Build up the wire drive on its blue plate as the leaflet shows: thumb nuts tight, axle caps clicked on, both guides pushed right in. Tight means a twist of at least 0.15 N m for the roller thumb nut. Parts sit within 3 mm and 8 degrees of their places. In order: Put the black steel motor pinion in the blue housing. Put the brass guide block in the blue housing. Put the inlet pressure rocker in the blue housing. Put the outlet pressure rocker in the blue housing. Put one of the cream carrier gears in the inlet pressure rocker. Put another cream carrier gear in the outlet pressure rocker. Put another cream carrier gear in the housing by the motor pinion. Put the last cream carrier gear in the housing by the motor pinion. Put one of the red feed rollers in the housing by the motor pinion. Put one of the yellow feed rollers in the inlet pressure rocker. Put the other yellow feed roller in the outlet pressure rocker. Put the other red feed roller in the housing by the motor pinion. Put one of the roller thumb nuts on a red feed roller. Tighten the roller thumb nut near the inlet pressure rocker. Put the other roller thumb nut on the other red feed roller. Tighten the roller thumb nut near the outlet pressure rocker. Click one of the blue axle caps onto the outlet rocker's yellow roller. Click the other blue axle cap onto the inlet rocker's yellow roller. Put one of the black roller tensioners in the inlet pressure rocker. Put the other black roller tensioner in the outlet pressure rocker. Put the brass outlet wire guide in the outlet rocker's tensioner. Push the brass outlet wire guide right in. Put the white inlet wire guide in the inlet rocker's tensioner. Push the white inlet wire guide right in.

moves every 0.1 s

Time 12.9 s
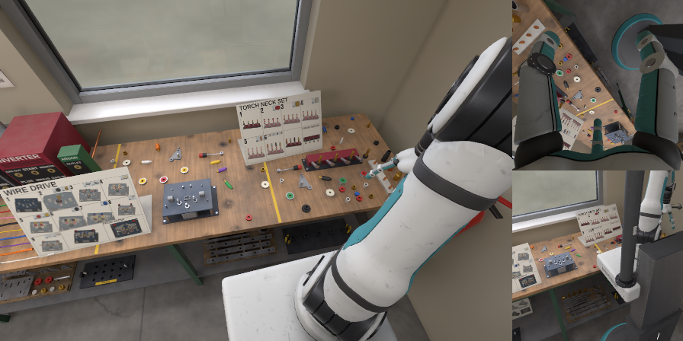C553 R613656356500600500403500478158t500410647i585472647m553573647r447573647l415472647e559533294

R500499499
R500502499
R500507500e500508500
R499515500e499516499
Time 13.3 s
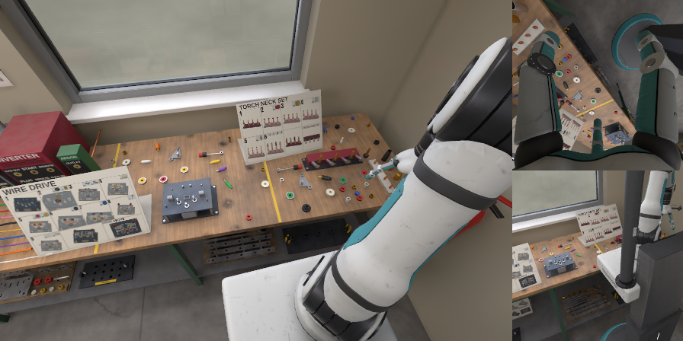C553 R613656356500600500402500478158t500410647i585472647m553573647r447573647l415472647e559532295

R499521499e500521500
R500525499e502522502
R500524499e502522502
R500520500e500520500
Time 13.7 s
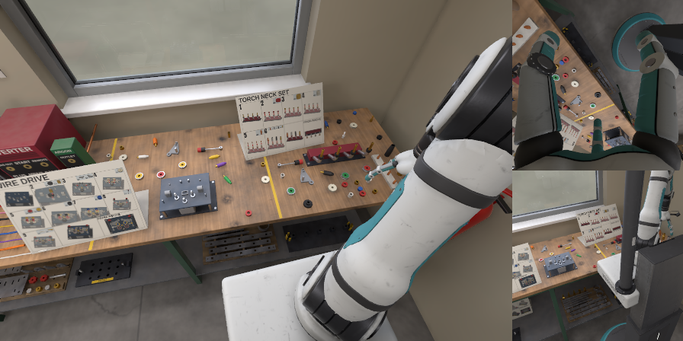C553 R613658356500600500403500478158t500410647i585472647m553573647r447573647l415472647e559532295

R500518500e499519499
R499519499e499520499
R499520499e500521500
R500520499e500520500
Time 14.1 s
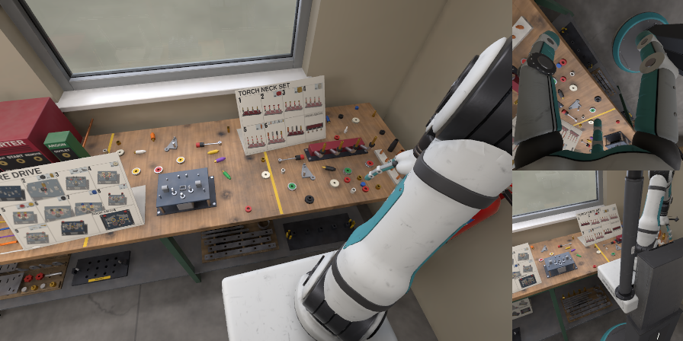C553 R613657356500600500402500478158t500410647i585472647m553573647r447573647l415472647e559532295

R500518500e500520500
R500513500e498519497
R500506499e497512497
hold
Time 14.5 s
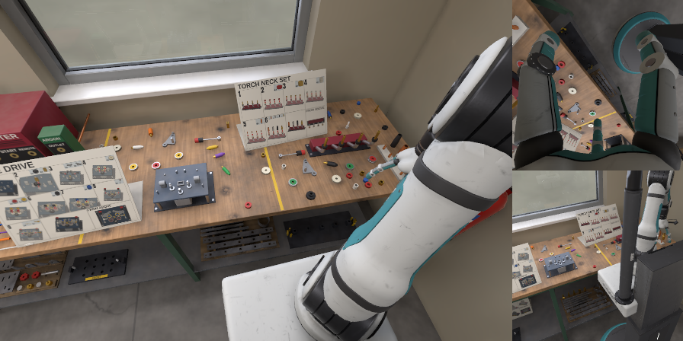C553 R613655356500600500403500478158t500410647i585472647m553573647r447573647l415472647e559533294

hold
hold
hold
R494499502t500501500i499500500m499499500r501499500l501500500
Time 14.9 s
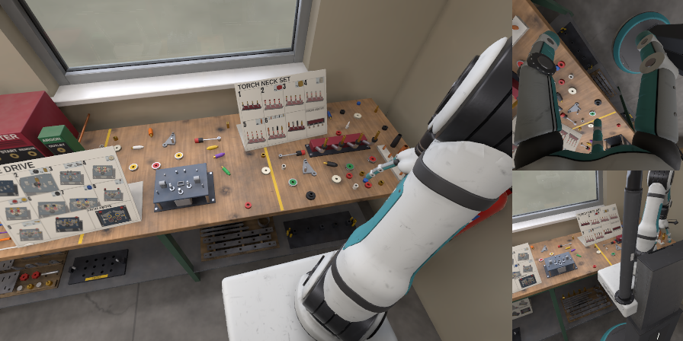C553 R613656356500600500402500478158t500410647i585472647m553573647r447573647l415472647e559533294

R489499504500501500500t500504500i496501500m497496500r503496500l504501500
R487499504500502500500t500508500i493502500m496494500r504494500l507502500
R487500504500502500500t500510500i491503500m495493500r505493500l509503500
R484505506500502500500t500510500i490503500m494492500r506492500l510503500
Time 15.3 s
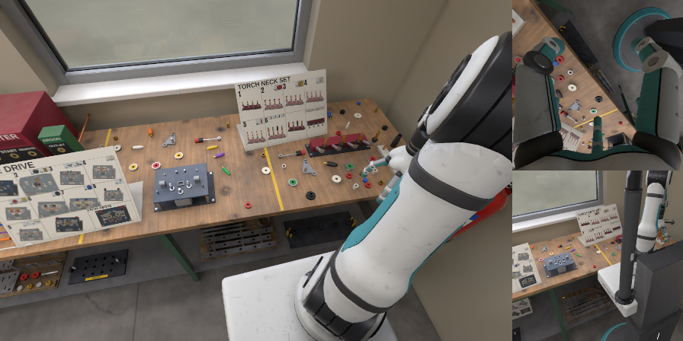C553 R607656358500600500402500480144t500420647i576475647m547565647r453565647l424475647e557532294

R480509508500502500500t500508500i490504500m494492500r506492500l510504500
R479511509500502500500t500506500i490504500m494491500r506491500l510504500
R479511508501503500500t500505500i490504500m494491500r506491500l510504500
R479512508501503500500t500506500i490503500m494491500r506491500l510503500
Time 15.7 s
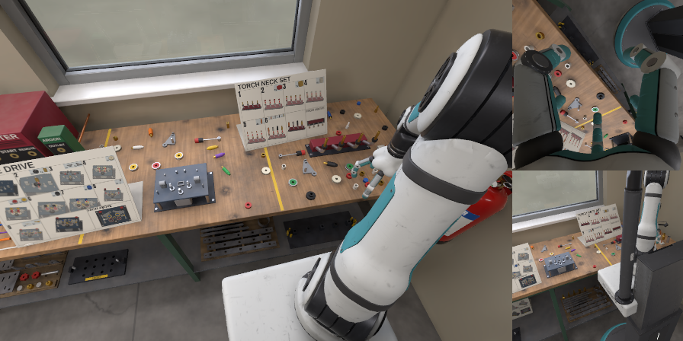C553 R598661362501600500401501484121t500429647i564480647m540554647r460554647l436480647e555533296

R478512508500503501500t500506500i490503500m493491500r507491500l510503500
R479513508500502501500t500508500i489503500m493491500r507491500l511503500
R479513508500502500500t500508500i489503500m493491500r507491500l511503500
R479513508500503500500t500509500i489503500m493491500r507491500l511503500
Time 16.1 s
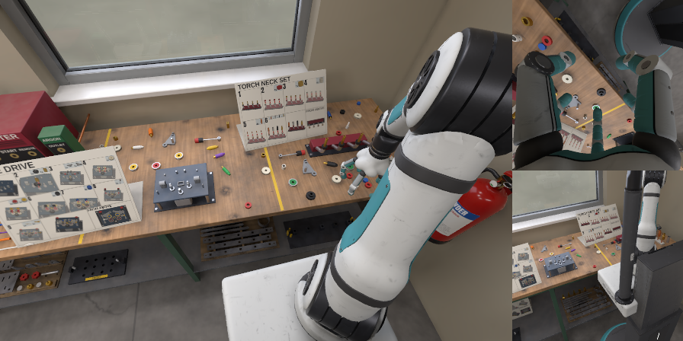C553 R590666366500600499401500488100t500437647i553483647m533545647r467545647l447483647e554534301

R479513508501503500500t500509500i489504500m493491500r507491500l511504500
R479513508501503500500t500508500i489504500m493491500r507491500l511504500
R479513508t500509500i489504500m493490500r507490500l511504500
R480513508500502501500t500510500i489504500m493490500r507490500l511504500
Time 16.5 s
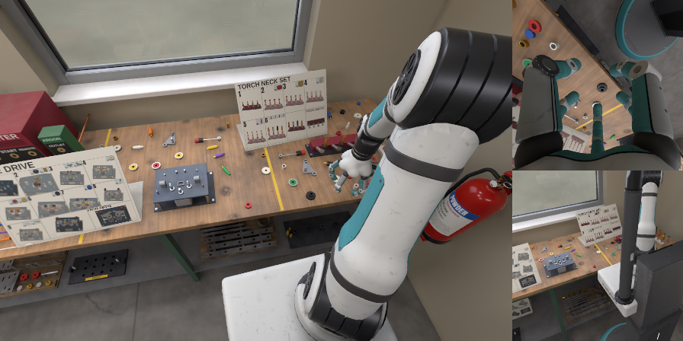C553 R579673370500600500400500492071t500450647i538488647m523533647r477533647l462488647e553535306

R480513508500503501500t500511500m496494500r504494500
R479513508500503500500t500511499i494502499m497495499r503495499l506502499
R479513508501503500500t500511499i495501499m497496499r503496499l505501499
R480514507501503500500t500508500
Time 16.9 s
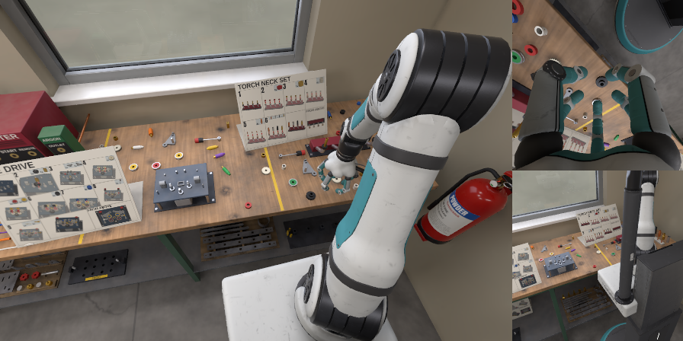C553 R570679374500600500400500497051t500463646i531490646m519526646r481526646l469490646e551538311

R481514508
R481514507500502501500t500504500
R482514507500503501500t500505498i493502498m496494498r504494498l507502498
R482515506500503500500t500501500i500500501m500500501r500500501l500500501
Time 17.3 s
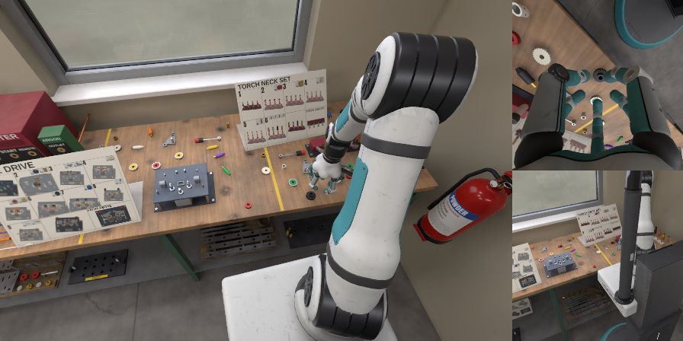C553 R562685378500600500400500500045t500468646i528491646m517524646r483524646l472491646e549541318

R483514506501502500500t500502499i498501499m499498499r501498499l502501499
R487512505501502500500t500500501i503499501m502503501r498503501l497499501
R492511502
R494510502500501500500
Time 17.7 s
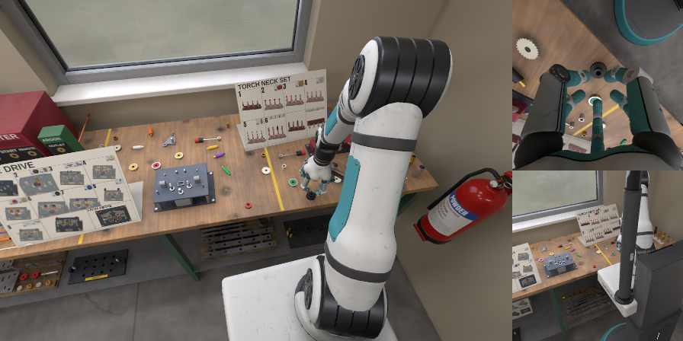C553 R557691380500600500400500503044t500469646i528491646m518524646r482524646l472491646e547544323

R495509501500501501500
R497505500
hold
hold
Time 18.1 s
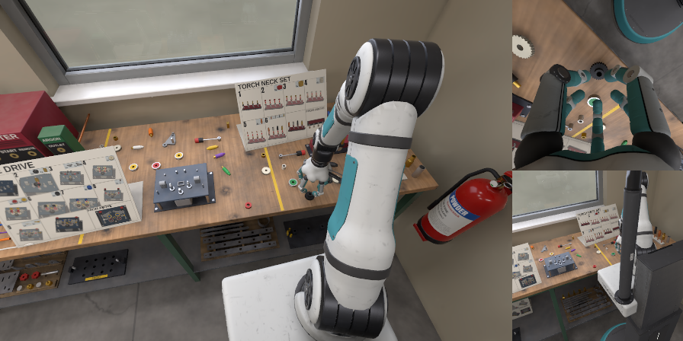C553 R555694380500600500400500504046t500469647i529490647m518525646r482525646l471490647e547546325

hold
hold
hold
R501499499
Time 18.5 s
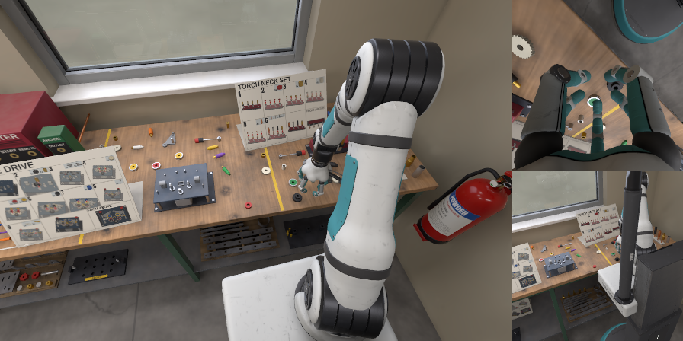C553 R555694380500600500400500504046t500469647i529490647m518525646r482525646l471490647e547546325

hold
hold
hold
R493496497500504500500
R484493494500508500500
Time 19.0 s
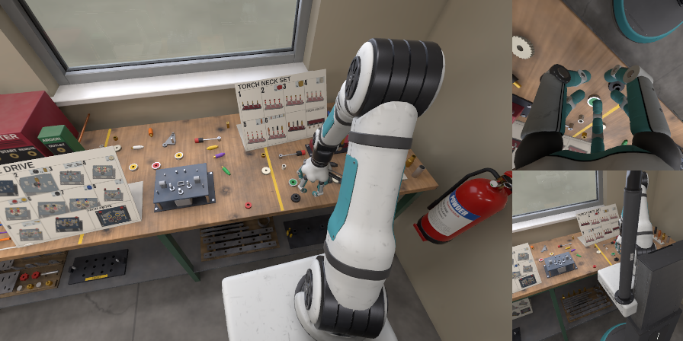C553 R554693380500600500400500506046t500469647i529490647m518525646r482525646l471490647e546546324

R477496492500510499500
R473501491500511500500
R477506492500509500500
R485507495500507500500
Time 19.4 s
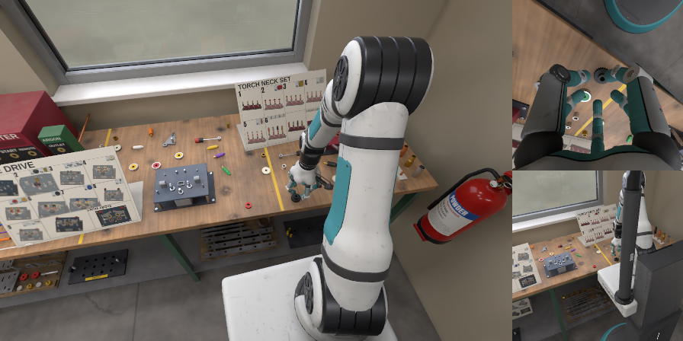C553 R544694377501600500402501521046t500469647i529490647m518525646r482525646l471490647e541544324

R493505497500504501500
hold
hold
hold
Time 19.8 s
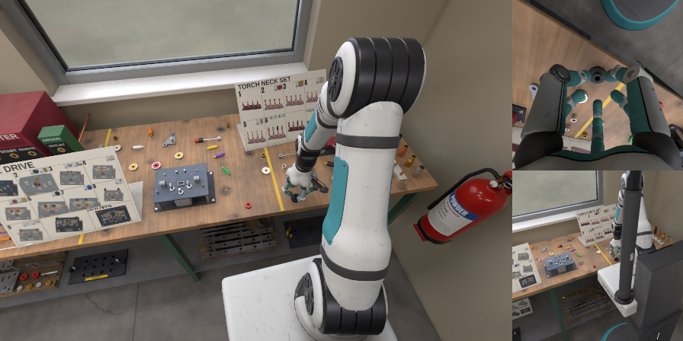C553 R541695376500600500403500525046t500469647i529490647m518525646r482525646l471490647e540545324

R501507499500506500500
R501515499500511500500
R500520499501513500500
R500521500501513500500
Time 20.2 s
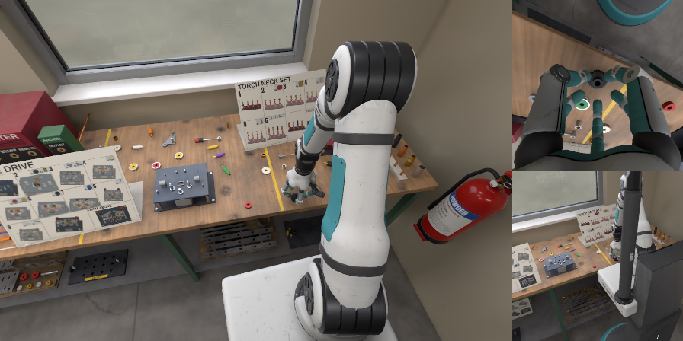C553 R541701376500600500407500538046t500469647i529490647m518525646r482525646l471490647e541548328

R501518499500508500500
R501514499500503500500
R501507499
hold
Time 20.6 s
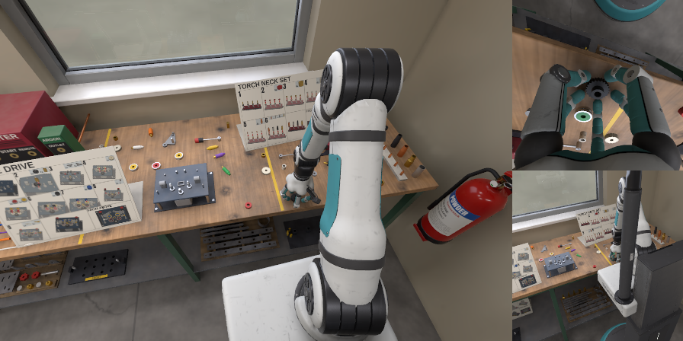C553 R542707376500600500411500545046t500469647i529490647m518525646r482525646l471490647e541552333

R500499499
Rt500502500i499501500m499499500r501499500l501501500
Rt500505500i496502500m497496500r503496500l505502500
Rt500505500i495502500
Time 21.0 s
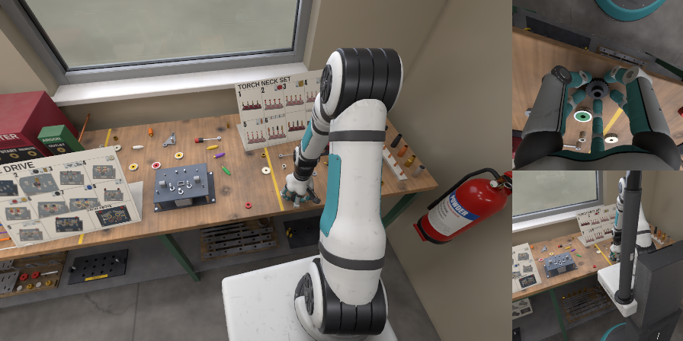C553 R541707376500600500410500545040t500472647i527491647m517523647r483523647l473491647e541552333

Rt500505500i495501500m497496500r503496500l505501500
Rt500505500i495501500m497496500r503496500l505502500
Rt500503500i495501500m497496500r503496500l505502500
Ri499500500m500499500r501499500l501500500
Rt500506497i493502496m496494496r505493496l507502496
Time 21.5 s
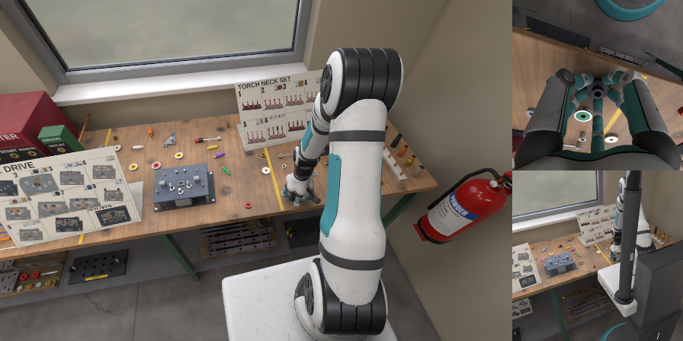C553 R541707376500600500410500545034t500475648i524492647m515520647r485521648l477492648e541552333

Rt500511494i486505492m491488492r509488492l514504492
Rt500514493i482506490m489485490r511484490l519506490
Rl517506491
hold
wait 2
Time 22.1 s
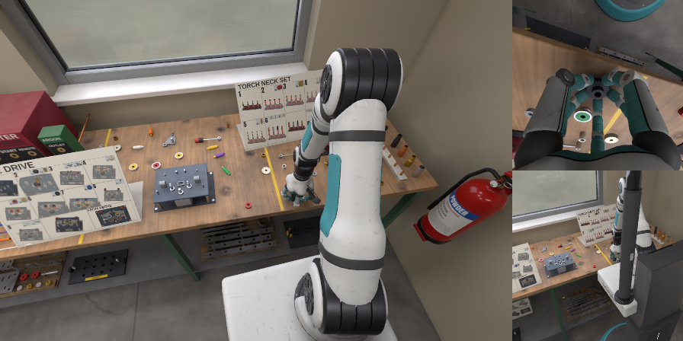C553 R541707376500600500410500545031t500477646i523493646m514519646r486520646l478493646e541552333

R501489499
R501478499
R501472499500498500500
R500472500500495500500
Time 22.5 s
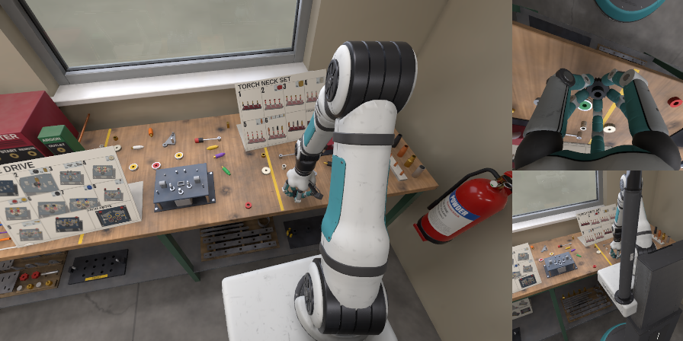C553 R542700376500600500410500543031t500477646i523493646m514519646r486520646l478493646e541547328

R500480500500488500500
R501490499500480500500
R501495499500474500500
R501495499500472500500
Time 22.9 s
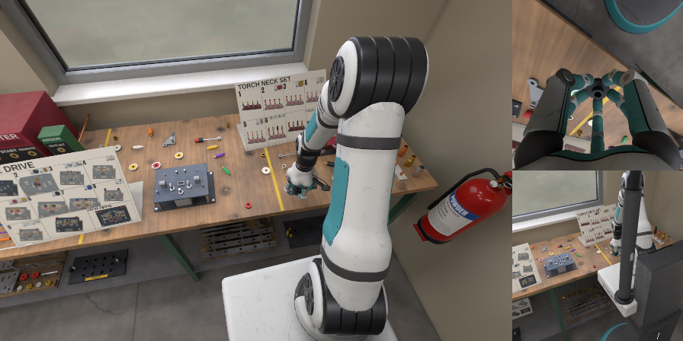C553 R542694376500600500401500511031t500477646i523493646m514519646r486520646l478493646e540544323

R500494499500471500500i482504491
R500493500500472500500
R501494500500476500500
R501495499500480500500
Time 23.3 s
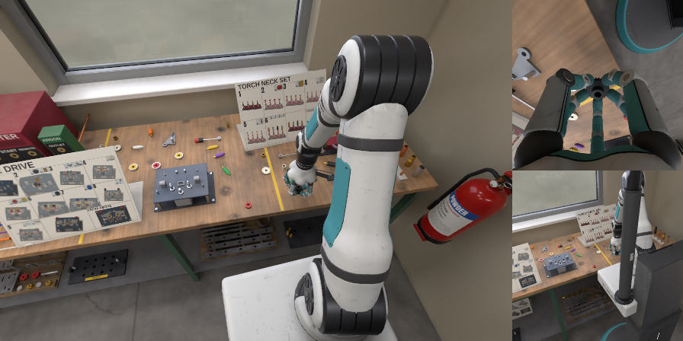C553 R542692377500600500404500472031t500477646i522493646m514519646r486520646l478493646e540543322

R501497499500488500500
hold
hold
hold
R500499499 B501503500
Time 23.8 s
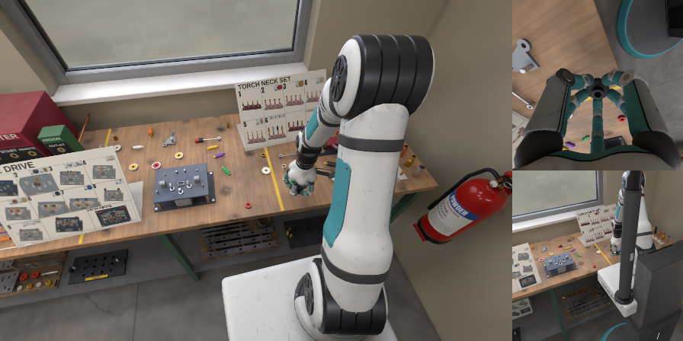C553 R542691376500600500406500465031t500477646i522493646m514519646r486520646l478493646e540543321

B505510499
B511521497
B516531496
B521540495
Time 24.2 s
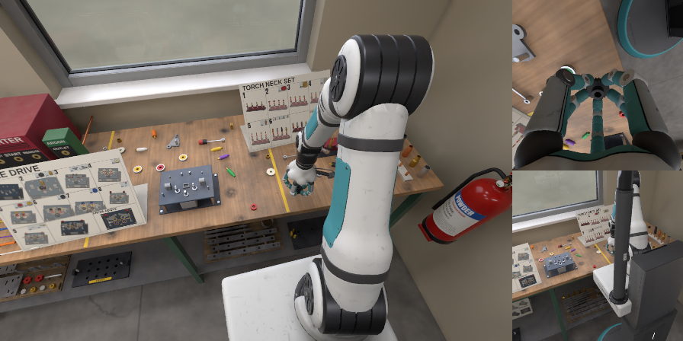C553 R541691377500600500406500465031t500477646i522493646m514519646r486520646l478493646e539543322

B524548493
B527553493
Rm489487491r512485490l517505491 B528555493
B529556492
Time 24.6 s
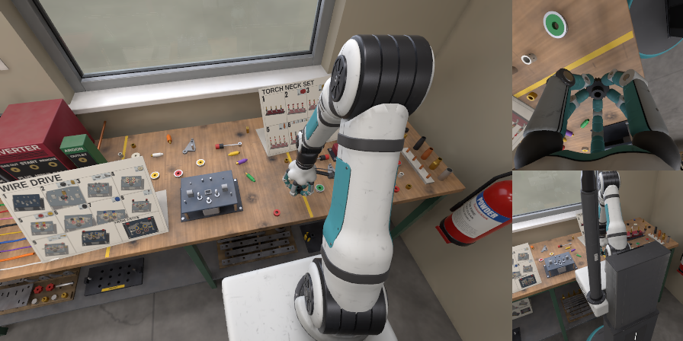C553 R542691377500600500406500465031t500477646i522493646m514519646r486520646l478493646e540543321

B528554492
B525550494
B522544495
B519537495
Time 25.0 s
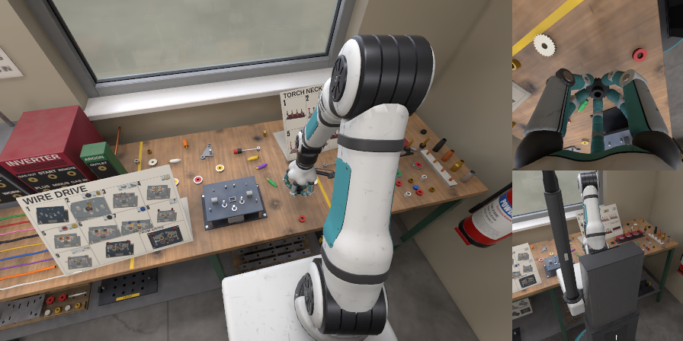C553 R542691376500600500406500465031t500477646i522493646m514519646r486520646l478493646e541543321

B514527496
B508516498
B503506499
hold
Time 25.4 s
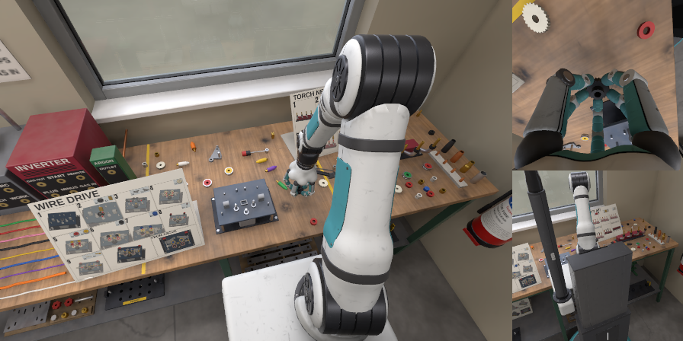C553 R543691376500600500406500466031t500477646i522493646m514519646r486520646l478493646e542543321

hold
hold
hold
hold
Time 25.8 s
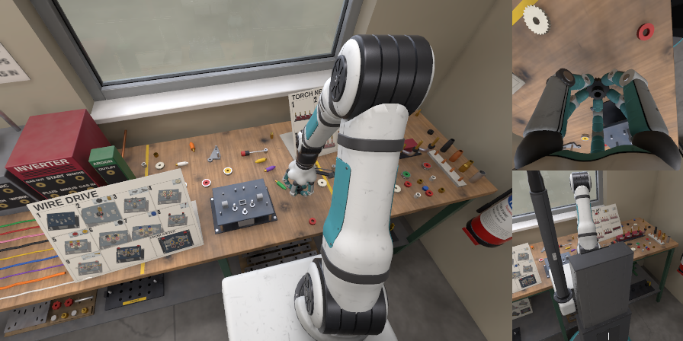C553 R541691376500600500406500465031t500477646i522493646m514519646r486520646l478493646e540543321

hold
R499498498500499500500
R492493495500496500500
R484486491500492500500
